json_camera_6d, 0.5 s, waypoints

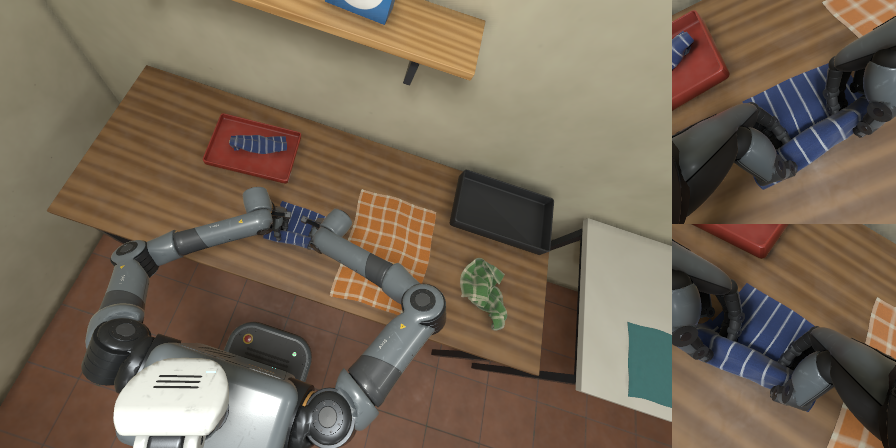R -84 60 1160, -45 67 59, 13 -60 79, 22, tips 16 24 124, 25 63 125, 6 63 125, -13 41 65. L -191 31 1155, 1 80 59, -17 59 -79, 26, tips 16 -25 124, 25 -65 124, 6 -70 124, -13 -41 61. Base. Camera 1146, 11 -33 -94
{"right": {"position": [-0.084, 0.060, 1.160], "rotation": [-0.885, -0.431, -0.177, 0.134, -0.599, 0.790], "gripper": 0.022, "thumb": [0.016, 0.024, 0.124], "index": [0.025, 0.063, 0.125], "middle": [0.006, 0.063, 0.125], "ring": [-0.013, 0.041, 0.065]}, "left": {"position": [-0.191, 0.031, 1.155], "rotation": [0.985, 0.095, -0.144, -0.172, 0.587, -0.791], "gripper": 0.026, "thumb": [0.016, -0.025, 0.124], "index": [0.025, -0.065, 0.124], "middle": [0.006, -0.070, 0.124], "ring": [-0.013, -0.041, 0.061]}, "base": [0.000, 0.000, 0.000]}

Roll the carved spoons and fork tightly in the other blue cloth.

{"right": {"position": [-0.081, 0.050, 1.163], "rotation": [-0.893, -0.398, -0.210, 0.172, -0.733, 0.658], "gripper": 0.046, "thumb": [0.017, 0.015, 0.124], "index": [0.026, 0.078, 0.125], "middle": [0.006, 0.079, 0.125], "ring": [-0.013, 0.040, 0.067]}, "left": {"position": [-0.187, 0.018, 1.160], "rotation": [0.976, 0.128, -0.177, -0.214, 0.721, -0.659], "gripper": 0.045, "thumb": [0.016, -0.016, 0.123], "index": [0.026, -0.078, 0.124], "middle": [0.006, -0.077, 0.125], "ring": [-0.013, -0.040, 0.066]}, "base": [0.000, 0.000, 0.000]}
